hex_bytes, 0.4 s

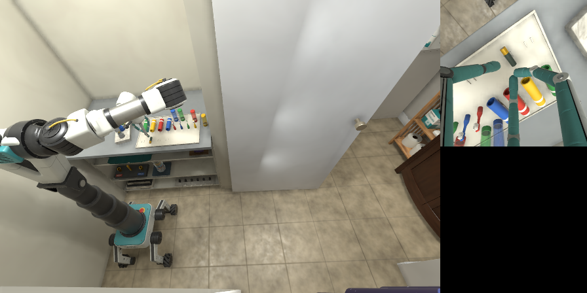R -550 900 801, -9 98 16, -48 -19 86, 17, tips 0 -31 199, 6 3 199, -6 3 200. Base. Camera 998, -8 81 59, 100 9 0

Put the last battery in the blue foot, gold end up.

82F79A8F884C7F27D2E77800800800800800800800800800800800800
